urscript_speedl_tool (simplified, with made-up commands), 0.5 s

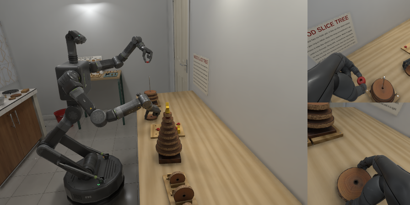R -54 609 1330, -23 92 33, 82 0 58, 87, tips 15 -2 124, 24 99 125, 6 101 125, -9 40 61, -21 40 55. L -68 261 1704, -7 91 -41, -98 0 17, 8, tips 16 -31 124, 15 -62 125, 6 -45 65, -10 -42 58, -22 -42 53. Base. Camera 628, -2 35 94, 100 6 0

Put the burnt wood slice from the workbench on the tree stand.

right: speedl(in_tool([0.051, 0.000, -0.117, 0.00, 0.00, 0.00]), a=5)
right: rq_move(74)
right: set_thumb([0.000, 0.000, 0.000])
right: set_index([-0.001, 0.005, -0.001])
right: set_middle([-0.001, -0.005, 0.001])
right: set_ring([-0.002, 0.002, -0.005])
right: set_little([-0.001, 0.001, -0.005])
left: speedl(in_tool([0.000, -0.001, 0.000, 0.00, 0.00, 0.00]), a=5)
left: rq_move(255)
left: set_thumb([0.000, 0.000, 0.000])
left: set_index([0.000, 0.000, 0.000])
left: set_middle([0.000, 0.000, 0.000])
left: set_ring([0.000, 0.000, 0.000])
left: set_little([0.000, 0.000, 0.000])
set_base([0.000, 0.000, 0.000])
